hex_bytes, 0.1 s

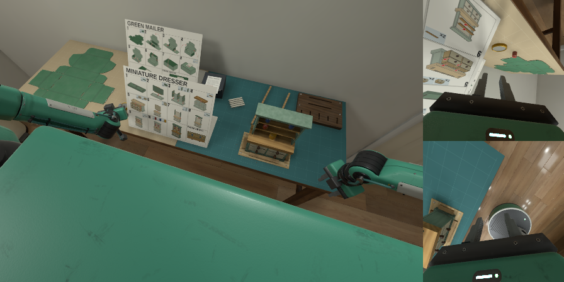R 423 705 183, 0 100 1, 37 1 -93, 50. L -436 716 551, -25 52 82, -96 0 -29, 28. Base. Camera 851, 0 88 47, 100 0 0

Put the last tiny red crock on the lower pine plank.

8008008008008008008C080F8F18DD7C58007DABF1800800800
